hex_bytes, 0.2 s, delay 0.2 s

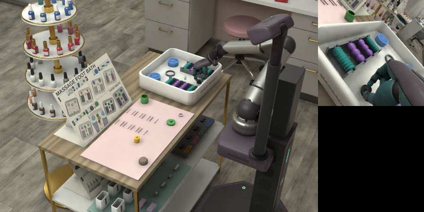R 225 1410 2132, 0 100 0, -97 0 22, 4, tips 15 34 125, 15 61 125, 6 45 63, -11 43 55, -22 42 51. Base. Camera 1474, 0 60 80, 100 0 0

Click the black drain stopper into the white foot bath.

89E83E6F1800800800B7A80079A7FF80185C7FF8007F98298087E28318077DF83B800800800
